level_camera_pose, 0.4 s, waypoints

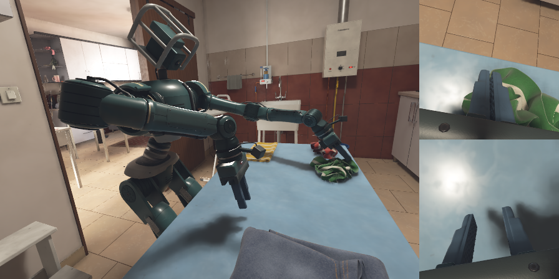R 71 311 508, 23 97 -9, -40 1 -92, 33. L 534 324 795, 58 77 -28, -41 -3 -91, 2. Base. Camera 1172, -2 25 97, 100 8 0
R518578377523597491460501408033 L633581449558577472459497409002 B500500500

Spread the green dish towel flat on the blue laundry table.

L633579449558577472460497409000
